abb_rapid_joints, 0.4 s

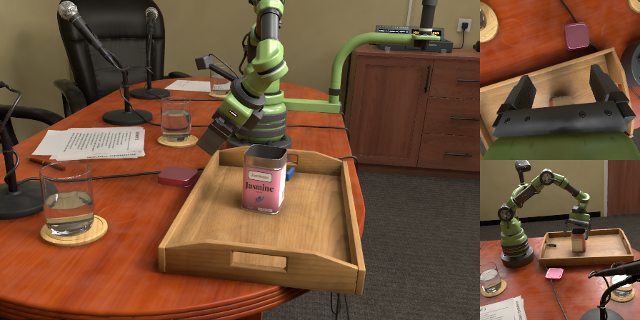R joints -7 52 83 -58 86 -85, 327 -54 899, -27 -56 -78, -96 16 22, 94. Camera 1222 101 1171, -93 -11 -34, -13 99 3
MoveAbsJ [-6.8,51.7,82.6,-58.1,85.8,-84.8], vmax, fine, tool0;
g_MoveTo 94.0;

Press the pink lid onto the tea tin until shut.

MoveAbsJ [16.6,44.4,106.4,-31.7,47.0,-95.6], vmax, fine, tool0;
